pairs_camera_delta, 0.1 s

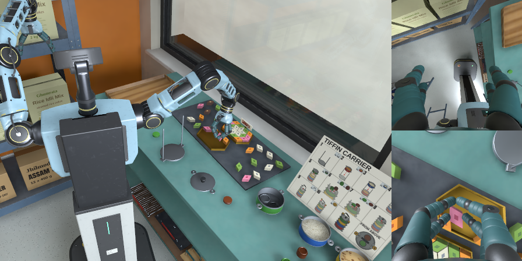R 117 26 1598, -25 90 35, -87 -37 33, 0, tips 19 -8 128, 19 6 127, -19 18 131, -19 -20 131. L -705 -358 1391, -8 78 62, 93 -16 32, 112, tips 19 66 131, 19 -66 131, -19 -66 131, -19 66 131. Base. Camera 1083, 8 -78 -62

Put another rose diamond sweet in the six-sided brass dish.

R: position x=+19 y=+15 z=-16 rotation rx=-0.2 ry=-2.2 rz=-2.4 thumb thumb_x=+0 thumb_y=+1 thumb_z=+0 index index_x=+0 index_y=-1 index_z=-1 middle middle_x=+0 middle_y=-13 middle_z=-4 ring ring_x=+0 ring_y=+12 ring_z=-4 | L: position x=+0 y=+0 z=+0 rotation rx=+0.1 ry=+0.0 rz=+0.0
